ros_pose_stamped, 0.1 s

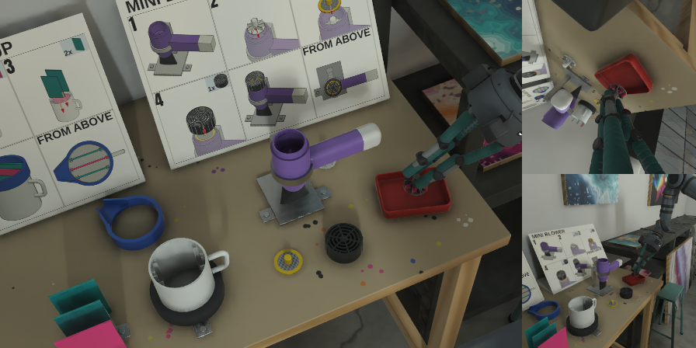R 483 -29 71, 17 69 -70, -16 -68 -71, 15. Camera -67 371 938, 60 -16 -79, -38 -92 -9
pose: {position: {x: 0.4826, y: -0.0289, z: 0.0708}, orientation: {x: -0.916, y: 0.108, z: -0.045, w: 0.383}}
gripper: {position: 0.0148}

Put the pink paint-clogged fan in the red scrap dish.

pose: {position: {x: 0.4839, y: -0.0274, z: 0.0537}, orientation: {x: -0.916, y: 0.108, z: -0.045, w: 0.383}}
gripper: {position: 0.0118}
